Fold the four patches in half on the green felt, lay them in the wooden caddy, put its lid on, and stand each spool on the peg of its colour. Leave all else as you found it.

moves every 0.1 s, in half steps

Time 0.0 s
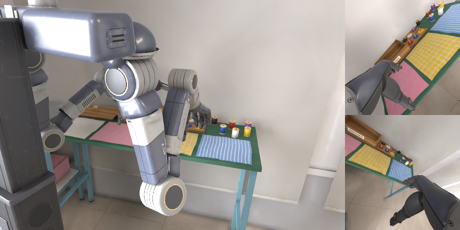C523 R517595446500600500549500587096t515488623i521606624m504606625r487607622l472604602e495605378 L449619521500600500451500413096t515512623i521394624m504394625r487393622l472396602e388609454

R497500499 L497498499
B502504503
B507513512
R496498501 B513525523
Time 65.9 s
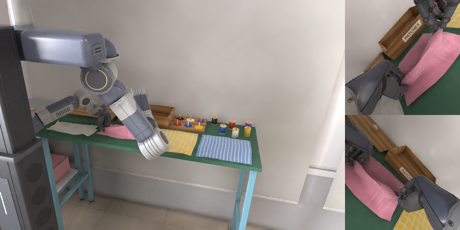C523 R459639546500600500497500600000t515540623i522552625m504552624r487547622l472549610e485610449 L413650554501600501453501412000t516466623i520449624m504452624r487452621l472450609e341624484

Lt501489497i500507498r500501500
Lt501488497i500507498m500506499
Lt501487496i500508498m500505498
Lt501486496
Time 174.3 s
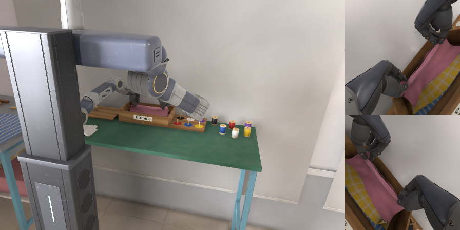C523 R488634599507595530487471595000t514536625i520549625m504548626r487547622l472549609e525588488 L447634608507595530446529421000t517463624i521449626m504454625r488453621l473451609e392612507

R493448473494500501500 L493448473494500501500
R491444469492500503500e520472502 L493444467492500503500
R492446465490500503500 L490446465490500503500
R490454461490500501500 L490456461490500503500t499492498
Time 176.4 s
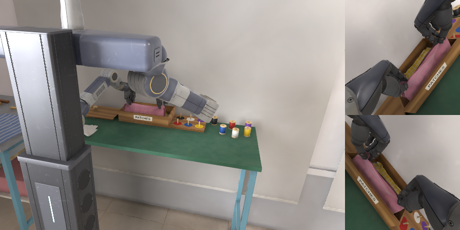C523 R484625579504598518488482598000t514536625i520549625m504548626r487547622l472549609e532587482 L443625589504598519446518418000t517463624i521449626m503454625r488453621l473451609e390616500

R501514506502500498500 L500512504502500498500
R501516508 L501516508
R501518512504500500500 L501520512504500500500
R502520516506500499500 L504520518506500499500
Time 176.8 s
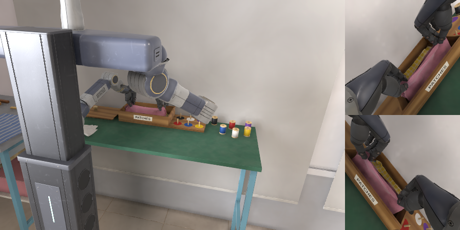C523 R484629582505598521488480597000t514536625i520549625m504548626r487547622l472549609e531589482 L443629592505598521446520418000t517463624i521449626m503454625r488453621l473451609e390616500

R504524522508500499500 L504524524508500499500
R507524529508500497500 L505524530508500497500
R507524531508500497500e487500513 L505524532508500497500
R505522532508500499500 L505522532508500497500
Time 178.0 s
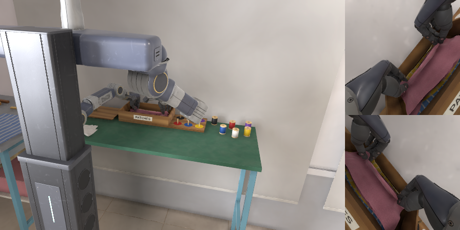C523 R488641599508594532487469594000t514536625i520549625m504548626r487547622l472549609e523592487 L447641609507594533446531422000t517463624i521448626m503454625r488453621l473451609e391613505

R500498498 L500498498
hold
hold
Rt503519493i500491497m500496497r500502500l500502500 L500500500t499495498i499503498m501499499r500497500l499498500
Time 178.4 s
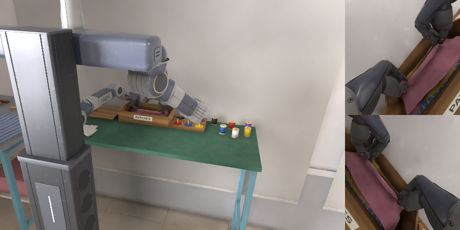C523 R488641599508594533487468594000t514536625i520549625m504548626r487547622l472549609e523592487 L447641609508594533447532422000t517463624i521448626m504454625r488453621l473451609e391613504

R500502500t502507497i501503500m500506499r499510501l499509501 L500502500t499501500i500494500m500491501r499490501l499493501
R500502502t501495499i501514501m500513500r500515501l499516501 L500500500t499508501i500487501m500484501r500485501l499483501
Rt501491500i501514500m500516500r500518501l500517500 L500500500t499510501i500487500m500482501r500484500
Rt500489501i500515500m500513500r501510499l501510499 Lm500488500
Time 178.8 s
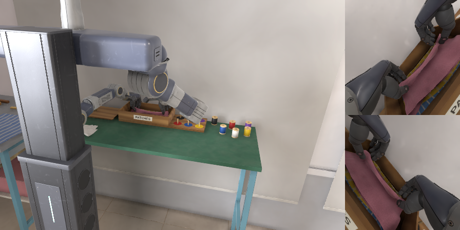C523 R488641600508594533487468594016t515531624i521562626m504562625r487564623l471566610e522592488 L447641609508594533447532422019t515470625i521436626m504436626r487437622l471436610e391613505

R498496496t500494500i500507500r500505499l501505499 L498496496l501494499
R498494496m500502500 L498494496r500498500
R497494494r500501500 L497494494
R499488494 L499488494
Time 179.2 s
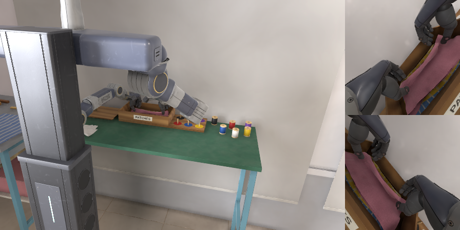C523 R488640599508594533487468594024t515527624i521567626m504566625r487567622l472568609e523592487 L447640609508594533447532422024t515472625i521434626m504433625r487433622l472431609e391613504

R499482494498500500500 L499482494498500502500
R497476492496500500500 L497476494496500502500
R497472492496500500500 L497472492496500500500
R497468490496500500500e513478509 L497468488494500501500
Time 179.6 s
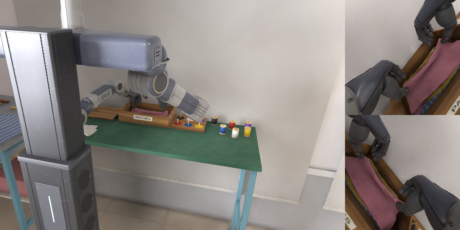C523 R488635598507595531487470595024t515527624i521567626m504566625r487567622l472568609e524590488 L447635607507595531446530421024t515472625i521434626m504433625r487433622l472431609e391613505

R497464486494500501500 L497464486494500501500
R494464483492500503500 L496464484492500501500
R494468479492500503500 L494468479492500503500
R493472469490500501500 L491472467490500503500
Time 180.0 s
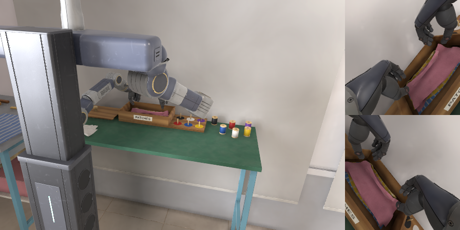C523 R487629595506596526487475596024t515527624i521567626m504566625r487567622l472568609e528586488 L446629604506596526446525420024t515472625i521434626m504433625r487433622l472431609e392612506

R489474455488500501500 L489476455490500503500
R486480447490500503500 L488480447490500501500
R486486445490500503500e516498482 L486488443490500501500
R486492443490500503500e516498482 L486492443490500503500
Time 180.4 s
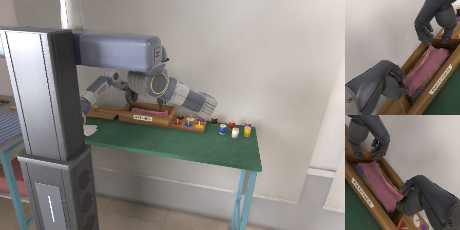C523 R484625584504598519488482598024t515527624i521567626m504566625r487567622l472568609e531585484 L443625593505598519446519418024t515472625i521434626m504433625r487433622l472431609e391614503

R486494443492500501500e514502480 L486494445490500503500
R486498443492500501500e512506479 L486496445492500503500
R486498441492500501500e510506479 L486498441492500501500
R487498455494500501500 L489498455494500501500
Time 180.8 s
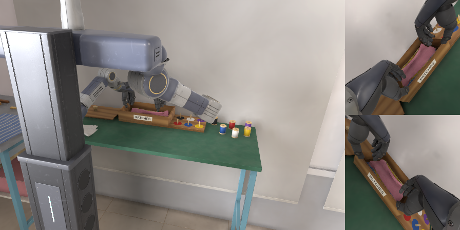C523 R481624570503599513488488599024t515527624i521567626m504566625r487567622l472568609e534587479 L440624579503599512446512417024t515472625i521434626m504433625r487433622l472431609e389617497

R494498481 L494498481
hold
R500500500
hold
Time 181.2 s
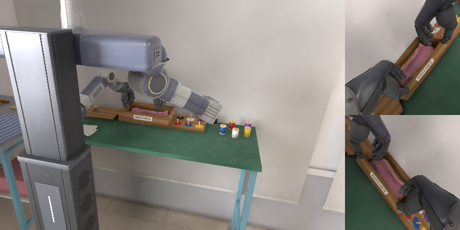C523 R481624569503599512488489599024t515527624i521567626m504566625r487567622l472568609e535587478 L440624578503599512446511417024t515472625i521434626m504433625r487433622l472431609e389618496

hold
L498498496
R498498498 L498498496
R498498498 L498498498
R498498498
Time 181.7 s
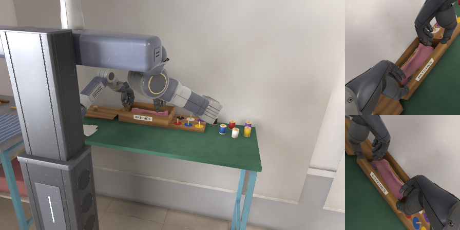C523 R481624569503599512488489599024t515527624i521567626m504566625r487567622l472568609e535587478 L440624578503599512446512417024t515472625i521434626m504433625r487433622l472431609e389618496

hold
hold
B500501500
B500510500
B500524500
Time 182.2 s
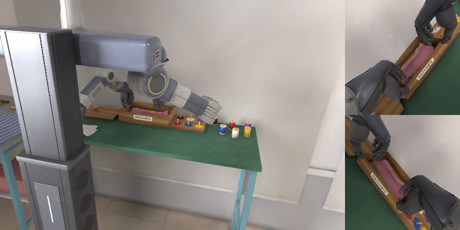C523 R480624569503599512488488599024t515527624i521567626m504566625r487567622l472568609e533587478 L439624578503599512446511417024t515472625i521434626m504433625r487433622l472431609e387618496

B500539501
B500549502
B500555502
R498498498500500500500 B500556501
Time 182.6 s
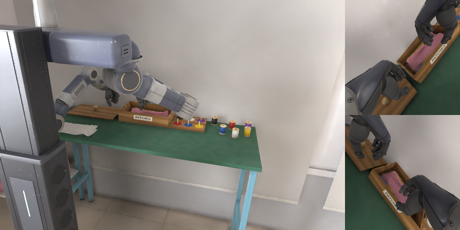C523 R455624575503599512487489599024t515527624i521567626m504566625r487567622l472568609e513587484 L414624584503599512446512416024t515472625i521434626m504433625r487433622l472431609e367618501

B500551500
B499541500
B499528501
B500513501
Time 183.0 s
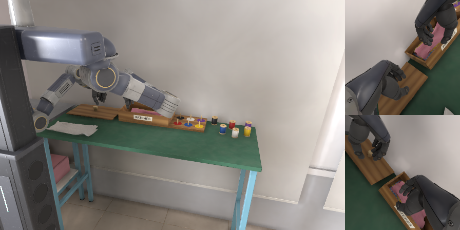C523 R439624578503599512487489599024t515527624i521567626m504566625r487567622l472568609e495587488 L398624588503599512446512417024t515472625i521434626m504433625r487433622l472431609e349618505

hold
hold
hold
hold
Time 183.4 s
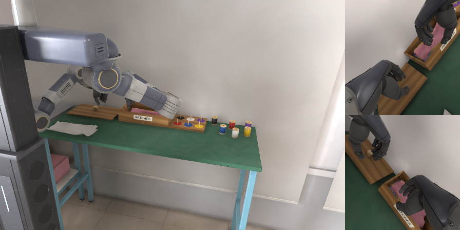C523 R441624578503599512487489599024t515527624i521567626m504566625r487567622l472568609e495587488 L400624587503599512446511417024t515472625i521434626m504433625r487433622l472431609e349618505

hold
hold
hold
hold
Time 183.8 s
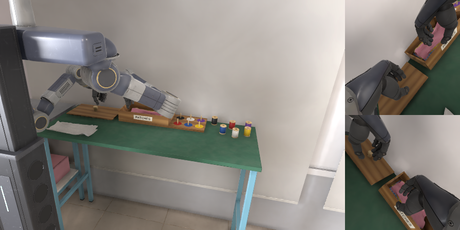C523 R440624578503599512487489599024t515527624i521567626m504566625r487567622l472568609e495587488 L399624588503599512446512417024t515472625i521434626m504433625r487433622l472431609e348618505

R483500486t500497500i500502500m500503500r500502500l500503500 L483500486t500502500i500498500m500499500r500498500l500498500
R463500471498500500500t500496500i500503500m500504500r500504500l500504500 L463500471498500500500t500504500i500496500m500496500r500496500l500496500
R450500463i500503500 L450500463
R444502457496500500500 L446502459496500500500
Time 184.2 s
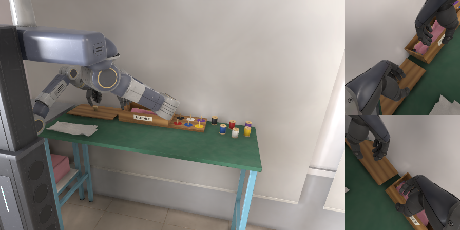C523 R434624573503599511487489599031t515524624i521569626m504570625r487570622l472572609e493589488 L393624583503599511446511416030t515475625i521431626m504430625r487430622l472428609e346620500

R439506456e481512514 L441506455496502502500
R437508454496502500500e477512516 L437508454496502502500
R433510450496502502500e472516519 L433510452494500501500
R427512449496500502500e468518519 L427510451
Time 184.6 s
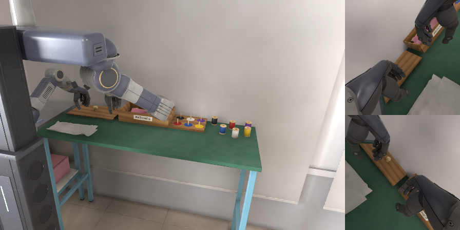C523 R418627562501600508488492599032t515523624i521570626m504570625r487571622l472572609e488592491 L377626571502600507446507416032t515476625i521430626m504429626r487429622l472427609e341623490

R422516445e462522520 L423514447
R420518443e456524520 L420520445498500500500
R420524445500500502500e451526517 L420524445
R425528449e451524515 L425526449
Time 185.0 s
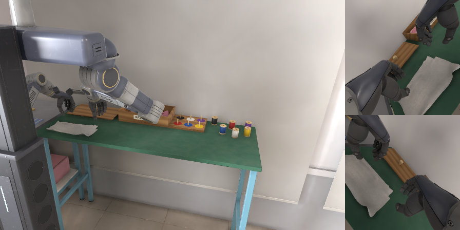C523 R401631550500600507488493599032t515523624i521570626m504570625r487571622l472572609e479598495 L360631560502600507446507416032t515476625i521430626m504429626r487429622l472427609e338625475

R435528456 L435530456500502498500
R449528467 L450530465
R463528475500500502500 L463528475
R476526482 L474526482
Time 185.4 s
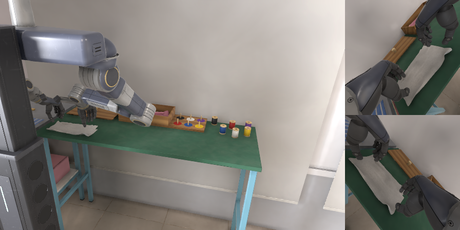C523 R391637544500600507488493599032t515523624i521570626m504570625r487571622l472572609e470602497 L350637554504600507445508417032t515476625i521430626m504429626r487429622l472427609e339623463

R485524487502500502500 L481524486500500498500
R487524491 L487522489
R491520493 L491520491
R495516494 L495518494
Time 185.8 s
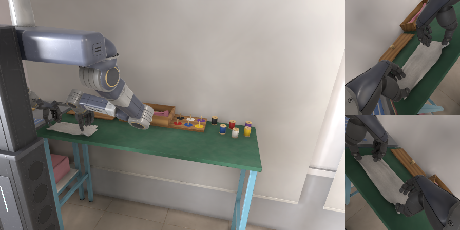C523 R388643542499600508488492599032t515523624i521570626m504570625r487571622l472572609e468604495 L347642551504600507445508417032t515476625i521430626m504429626r487429622l472427609e340622458

R500510498 L498510498502498500500
hold
L502498498500500500500
R500498498
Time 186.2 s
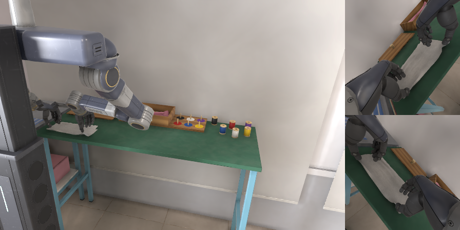C523 R388643542499600508488492599032t515523624i521570626m504570625r487571622l472572609e468605495 L347643551505600507446508416032t515476625i521430626m504429626r487429622l472427609e340622457

hold
hold
hold
L502500498
R502500500
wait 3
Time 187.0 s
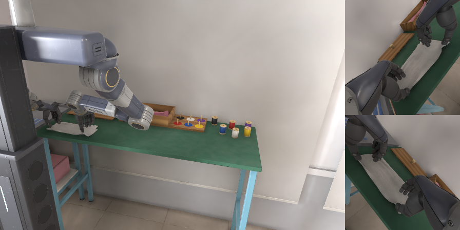C523 R388644542499600508488492599032t515523624i521570626m504570625r487571622l472572609e468605495 L347643551505600507446508417032t515476625i521430626m504429626r487429622l472427609e340622457

R500508498502500500500e504498500 L500506500
R500516498e504500498 L500516500502500500500
R500520498504500502500e503504494 L500522498504500498500
R500524496 L500522498
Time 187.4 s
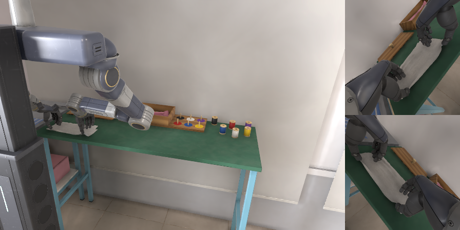C523 R388646542499600509488491599032t515523624i521570626m504570625r487571622l472572609e469605494 L347646551505600508446509417032t515476625i521430626m504429626r487429622l472427609e340621455

R500522498 L498522498
R500518500502500500500 L500518498502500500500
L500510498
R500510498 Lt499500500
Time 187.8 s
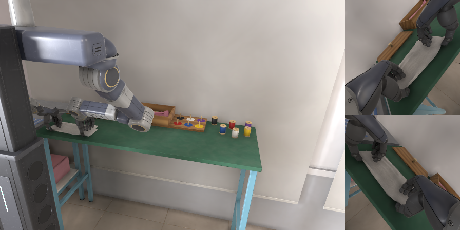C523 R388649542498599511488489599032t515523624i521570626m504570625r487571622l472572609e469606493 L347649551506599510446511417031t515476624i521430626m504429626r487429622l472427609e340621454

Lt500501500
hold
Rt501503501i500495500m500496500r500495500l500496500 Lt500497501i500505500m500505500r500504500l500504500
R500508502t501504501i500494500m500495500l500495500 L500508500i500506500r500505500l500505500
Ri500494500m500495500r500495500l501495500 Lt500496500i500506500m500506500r500505500l500505500
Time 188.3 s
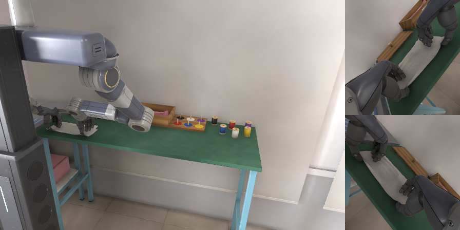C523 R388649542498599511488489599027t514525624i521566626m504567625r487567622l472569609e469606493 L347649551505599509446511417027t515475625i521434626m504433626r487433622l472430609e340621454

Rt501505500i500494500m500495500r500495500l501495500 L500508502t500494500i500506500m500506500r500505500l500505500
Rt501506500i500494500m500495500r500495500l500495500 L500508502t500494500i500506500m500506500r500505500l500505500
Rt501507500i500494500m500495500r500495500l500495500 Lt500494500i500506500m500506500r500505500l500505500
Rt501507500i500493500m500495500r500494500l500495500 Lt500493500i500506500m500506500r500505500l500505500
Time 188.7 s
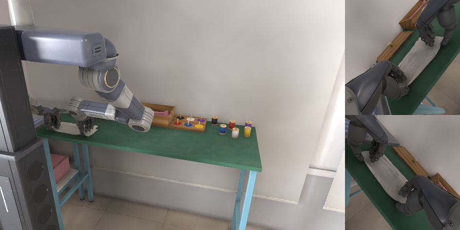C523 R387649542498599511488489599019t514526625i521559626m504561625r487561622l472563609e469606493 L347649551505599509446511417016t515471625i521441626m504440626r487439622l472437609e340621454

Rt501509499i500493500m500495500r500494500l500495500 Lt500493500i500506500m500506500r500505500l500505500
Rt501510499i500493499m500494500r500494500l500495500 Lt500493499i500507499m500506499r500505500l500505500
Rt501509499i500493499m500494500r500494500l500495500 Lt500492499i500507499m500506499r500506500l501506500
Rt501508500i500494499m500494500r500494500l500495500 Lt500492499i500506499m500506500r500506500l501506500
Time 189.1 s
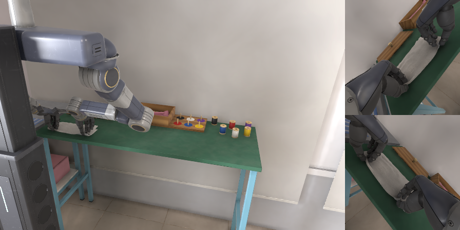C523 R387649542498599511488489599005t514533625i521550625m504554626r487554622l472556609e469606493 L347649551505599509446511417002t515465625i521449625m504448625r487445622l472443609e340621454

Rt501507499m500494499r500494500l500495500 Lm500505500r500506500l500506500
Rt500508499m500494499r500495500l500494500 Lt500493499m500504500r500506500l500505500
Rt500506499m500498500 Lt500492499l500504500
Rt501511497i499495498m500499499 Lt500492498i499504499
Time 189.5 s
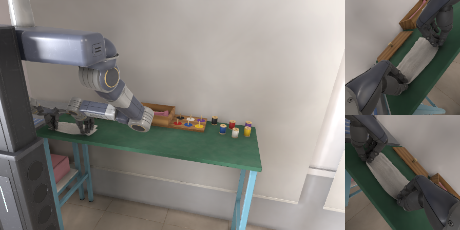C523 R387649542498599511488489599000t514536625i521548625m504548626r487547622l472550609e469606493 L347649551506599510446511417000t515463626i522450626m503452626r487453622l472450610e340621454

Rt502519494i499491497m501497498 Lt501485495i499508497m501504498
Rt503524491i499489495m501495497 Lt502478492i498512495m501506497
Lt502476491i498513495m501506497
hold
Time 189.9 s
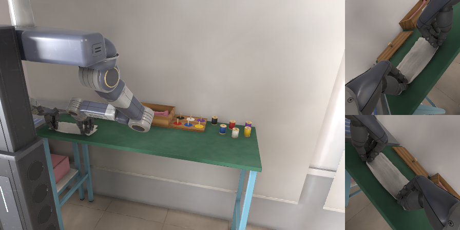C523 R387649542498599511488489599000t514538625i524546624m504548625r487547622l472549609e468606493 L347649551506599510446511417000t514463625i520450625m504453626r487453622l472451609e340621454

hold
Ri496491496
hold
R502506502
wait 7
R502504500
L498504500498500500500
R502504502498500500500
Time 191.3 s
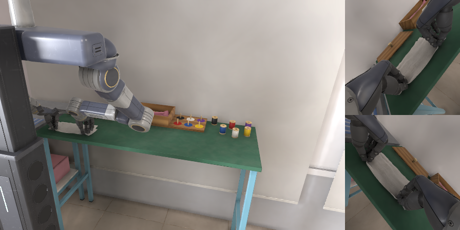C523 R387650542498599511488489599000t514539624i522547625m504549625r487547622l472549609e468606493 L347649551506599509446511417000t514463626i520450625m504453626r487453622l472451609e340621454

hold
R502504500
hold
hold
R502500500500500498500 L500502500
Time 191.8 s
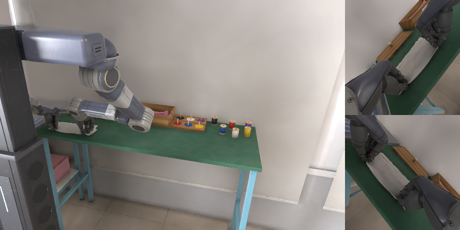C523 R387650542498599510488489599000t514539624i522547625m504549625r487547622l472549609e469606493 L347649551506599509446510417000t514463626i520450625m504453626r487453622l472451609e340621454

R502498500 L500498500
R502494502i498489495 L500494500498500502500
R500488500498500500500 L500488500
R500482498 L500482500
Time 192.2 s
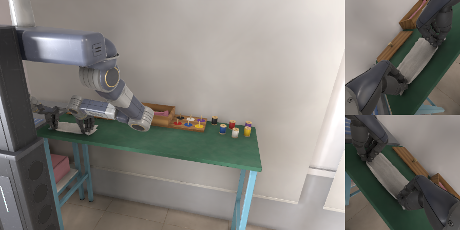C523 R387648543498600509488491599000t513540624i521548625m504549625r487547622l472549609e468606493 L347648552505600508446509417000t514463626i520450625m504453626r487453622l472451609e340622455

R502480500498500498500 L500480500498500502500
R504476504498500498500 L504478504
R507474507496500498500 L507474507498500502500
R509472509e504484516 L507472511498500502500
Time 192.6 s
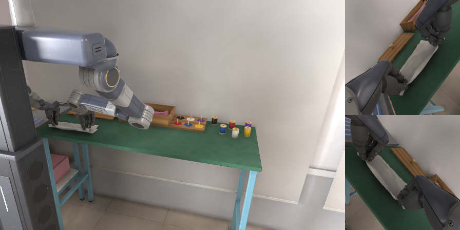C523 R389643544500600507488493599000t513540624i520548625m504549625r487547622l472549609e468604495 L348643553503600506446507416000t514463626i520450625m504453626r487453622l472451609e339623459

R509472511498500500500 L509472513498500502500
R509474509498500500500 L509474511498500502500
R507478507 L507478509
R504488504 L502486504
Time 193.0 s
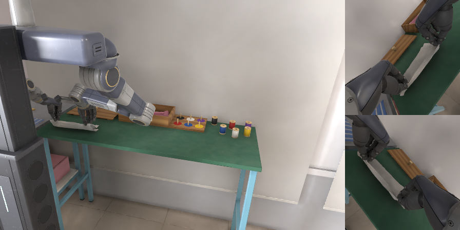C523 R390638546499600506488494599000t513540624i520548625m504549625r487547622l472549609e469602498 L349638556502600505446506416000t514463626i520450625m504453626r487453622l472451609e339624465

R502496500
L500498498
hold
R502498498 L500498500
R504488502500500498500 L504488502
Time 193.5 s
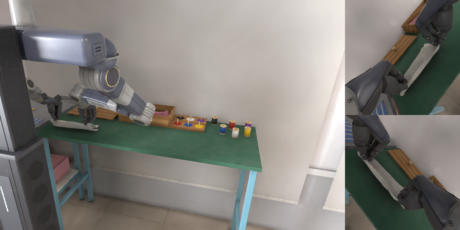C523 R390637546500600506488494599000t513540624i520548625m504549625r487547622l472549609e469601498 L350637556502600505446506416000t514463626i520450625m504453626r487453622l472451609e339624466

R507476505 L507476505
R511468507 L509468507
R513464509 L513462509
R517460512502500500500e511480513 L515460511
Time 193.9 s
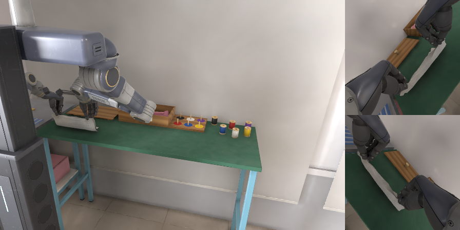C523 R393630549500600506488494599000t513540624i520548625m504549625r487547622l472549609e470599500 L352630558502600505446506416000t514463626i520450625m504453626r487453622l472451609e339624472

R519458512e513476515 L517458514502500502500
R522456516502500498500 L522456516
R524458518504500498500 L524458518504500500500
R528460519 L526460520
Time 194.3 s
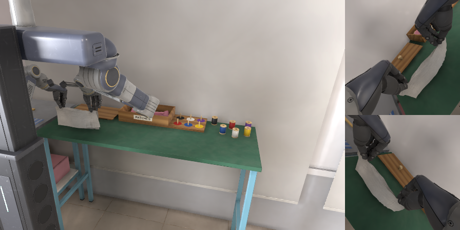C523 R397621553501600508488492599000t513540624i520548625m504549625r487547622l472549609e473595503 L357621562502600507446507416000t514463626i520450625m504453626r487453622l472451609e339624482

R530460521504500500500 L530462519504500500500
R532464521504500498500 L532464521504502500500
R532468521504500498500 L532466523504500500500
R532472521 L532470521504500500500
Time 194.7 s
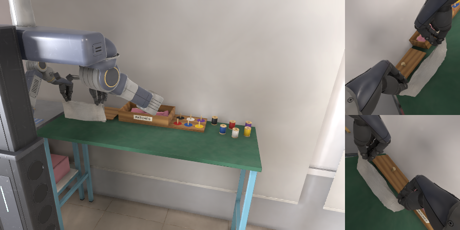C523 R404613558502599510488490599000t513540624i520548625m504549625r487547622l472549609e477591503 L364613568502599510446510417000t514463626i520450625m504453626r487453622l472451609e340623492

R530476519502500500500e522482498 L528476519
R528480517504500500500 L526480518502500500500
R524484516 L521484514504500500500
R513490507 L513492507
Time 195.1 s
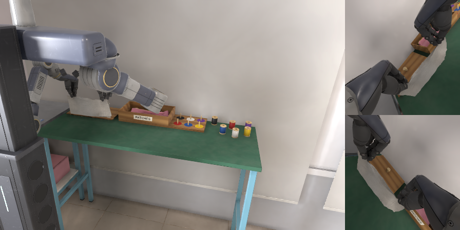C523 R410609562502599512488488599000t513540624i520548625m504549625r487547622l472549609e481588502 L369609572502599512446511417000t514463626i520450625m504453626r487453622l472451609e342621498

R504496500
hold
L498498498
hold
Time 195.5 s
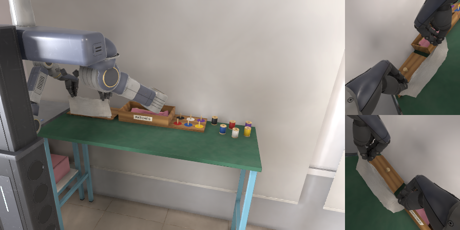C523 R410609562502599512488488599000t513540624i520548625m504549625r487547622l472549609e481588502 L370609572503599512446512417000t514463626i520450625m504453626r487453622l472451609e342621499

B500494500
B500484500
B501472499
B501461499
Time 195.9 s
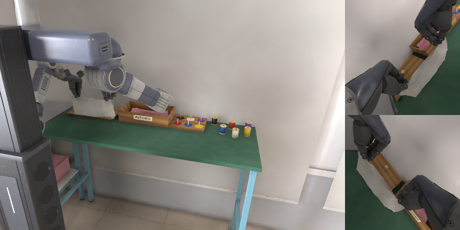C523 R418609561503599512488489599000t513540624i520548625m504549625r487547622l472549609e487588501 L377609570503599512445512417000t514463626i520450625m504453626r487453622l472451609e348621497

B501451498
B501444498
B501439498
B501437498
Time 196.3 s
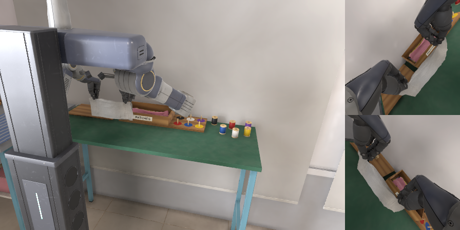C523 R444609555502599512489488599000t513540624i520548625m504549625r487547622l472549609e511588495 L404609565503599512445512417000t514463626i520450625m504453626r487453622l472451609e372621493

B502438498
B502440498
B501445499
B501452499
